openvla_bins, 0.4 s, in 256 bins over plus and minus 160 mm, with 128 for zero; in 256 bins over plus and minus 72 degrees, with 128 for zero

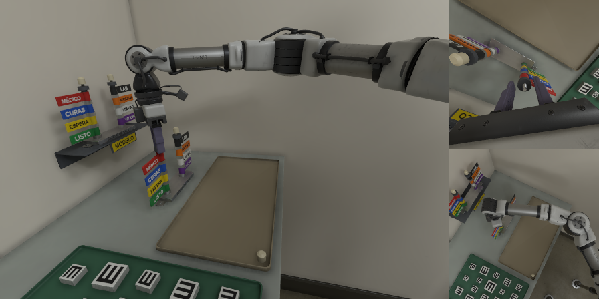R -185 -10 613, 7 92 38, 45 31 -84, 38. Camera 381, -5 -92 -38

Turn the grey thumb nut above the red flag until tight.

128 128 128 123 50 94 88
